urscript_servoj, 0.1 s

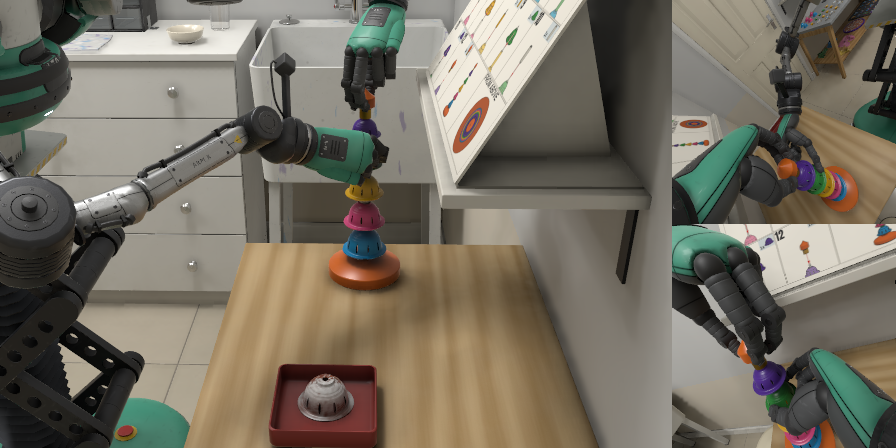R joints 53 39 -59 104 27 -39 103, 586 2 212, 22 81 -55, 96 -26 1, 21, tips 16 22 124, 16 71 125, 7 45 62, -10 43 56, -22 42 51. L joints 98 5 -75 32 114 -94 -81, 588 8 304, 1 0 -100, 37 93 1, 22, tips 16 -28 124, 25 -64 125, 7 -66 125, -10 -43 56, -22 -41 51. Torso joints 256. Base. Camera 590 -1102 653, -4 89 -45, 100 4 -1
servoj([0.9205, 0.6846, -1.0349, 1.8231, 0.4676, -0.6803, 1.8054]) # right
rq_move(199) # right
set_thumb([0.016, 0.022, 0.124]) # right
set_index([0.016, 0.071, 0.125]) # right
set_middle([0.007, 0.045, 0.062]) # right
set_ring([-0.010, 0.043, 0.056]) # right
set_little([-0.022, 0.042, 0.051]) # right
servoj([1.7110, 0.0846, -1.3013, 0.5582, 1.9918, -1.6468, -1.4130]) # left
rq_move(196) # left
set_thumb([0.016, -0.028, 0.124]) # left
set_index([0.025, -0.064, 0.125]) # left
set_middle([0.007, -0.066, 0.125]) # left
set_ring([-0.010, -0.043, 0.056]) # left
set_little([-0.022, -0.041, 0.051]) # left
set_torso([0.256])
set_base([0.000, 0.000, 0.0000])

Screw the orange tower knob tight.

servoj([0.9185, 0.6804, -1.0403, 1.8146, 0.4678, -0.6810, 1.8030]) # right
rq_move(239) # right
set_thumb([0.018, 0.065, 0.106]) # right
set_index([0.022, 0.028, 0.105]) # right
set_middle([0.007, 0.044, 0.063]) # right
set_ring([-0.010, 0.042, 0.056]) # right
set_little([-0.021, 0.042, 0.051]) # right
servoj([1.7145, 0.0711, -1.3013, 0.5294, 1.9911, -1.6534, -1.4248]) # left
rq_move(186) # left
set_thumb([0.017, -0.026, 0.125]) # left
set_index([0.025, -0.067, 0.125]) # left
set_middle([0.009, -0.068, 0.125]) # left
set_ring([-0.010, -0.042, 0.056]) # left
set_little([-0.021, -0.041, 0.051]) # left
